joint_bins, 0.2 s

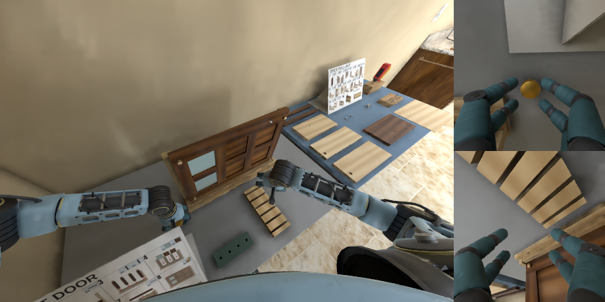R joints 16 54 -46 122 27 -84 -14, 413 -247 857, 32 -13 -94, 39 92 1, 59, tips 19 -38 131, 19 38 131, -19 38 131, -19 -38 131. L joints 69 46 -113 115 58 -64 7, 334 158 801, 0 0 -100, -30 96 0, 31, tips 18 24 131, 19 -23 131, -19 -24 131, -19 22 131. Torso joints 767. Base. Camera 129 -12 1463, 63 -10 -77, -16 -99 0

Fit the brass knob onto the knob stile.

128 128 128 128 128 128 128 136 128 128 128 128 128 128 128 128 128 128 128 128 125 127 127 125 126 130 128 51 128 126 128 128 130 128 128 130 128 128 125 128 128 128 128 128
